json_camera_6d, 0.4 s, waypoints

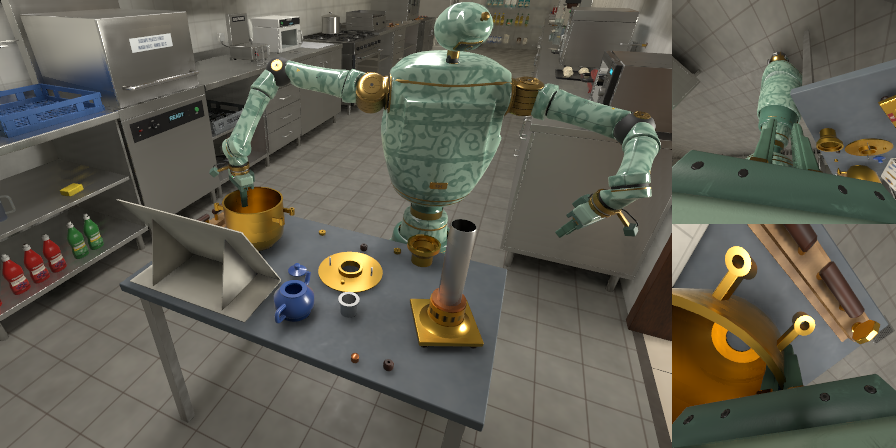R -329 -76 1413, -1 84 54, -55 -45 70, 3. L 627 19 1086, -24 51 83, -88 25 -41, 21. Base. Camera 788, 0 -85 -52
{"right": {"position": [-0.329, -0.076, 1.413], "rotation": [-0.833, 0.286, -0.473, -0.553, -0.453, 0.700], "gripper": 0.003}, "left": {"position": [0.627, 0.019, 1.086], "rotation": [0.417, 0.823, -0.386, -0.877, 0.253, -0.408], "gripper": 0.021}, "base": [0.000, 0.000, 0.000]}

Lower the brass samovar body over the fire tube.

{"right": {"position": [-0.328, -0.092, 1.400], "rotation": [-0.833, 0.284, -0.475, -0.553, -0.441, 0.707], "gripper": 0.000}, "left": {"position": [0.627, 0.019, 1.086], "rotation": [0.417, 0.823, -0.386, -0.877, 0.253, -0.408], "gripper": 0.021}, "base": [0.000, 0.000, 0.000]}
